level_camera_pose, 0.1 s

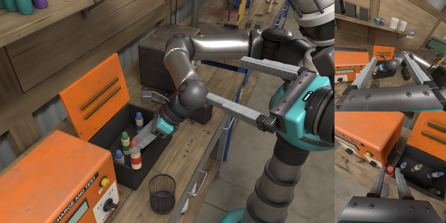R -85 546 523, -64 77 3, 5 1 100, 29. L 106 244 375, -62 18 76, 68 -37 64, 80. Camera 779, 0 63 77, 100 0 0
R479637381436577503505501600029 L526561344438518576568463564080

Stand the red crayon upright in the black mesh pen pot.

R483638373436576493491501600023
